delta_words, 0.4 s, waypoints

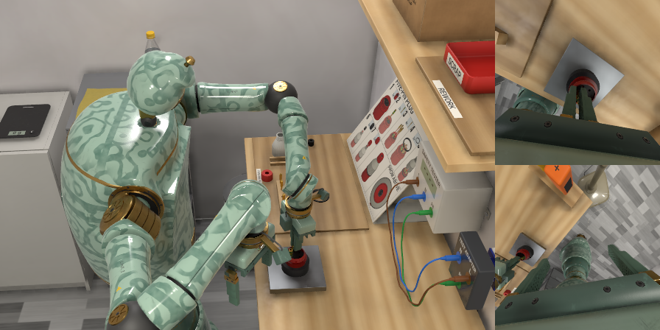R -10 904 757, 0 100 0, -55 0 -84, 110. L 109 1125 1059, -1 100 -1, 39 0 -92, 7. Base. Camera 1216, -1 63 78, 100 2 0

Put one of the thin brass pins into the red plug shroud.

R right 0 L right 0 tipaway 0 open 15 B500500500
